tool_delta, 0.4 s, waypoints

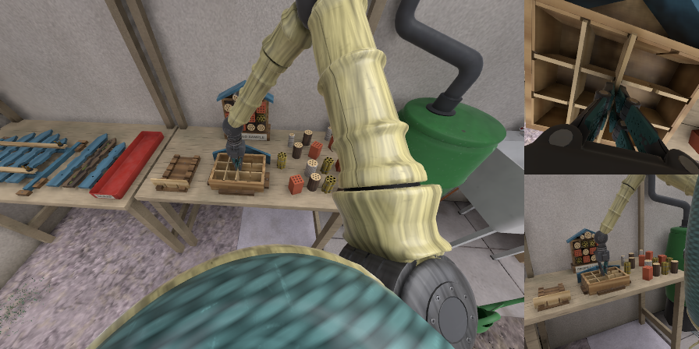R -121 651 620, 0 100 0, 100 0 -7, 5. Head -26 49. Camera 736, 0 76 65, 100 0 0

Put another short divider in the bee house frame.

R500501515500500500495 E500500
